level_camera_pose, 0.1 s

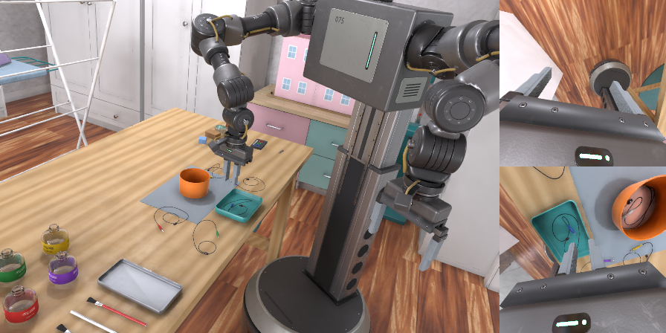R 18 601 1053, 0 100 0, -84 0 54, 22. L 353 444 594, 0 100 0, -56 0 83, 110. Base. Camera 693, 6 46 88, 99 -13 0
R505650513500600500416500554022 L588611398500600500444500583110 B500500500

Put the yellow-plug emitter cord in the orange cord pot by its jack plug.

R498648527500600500445500584022 L588611399500600500444500583110
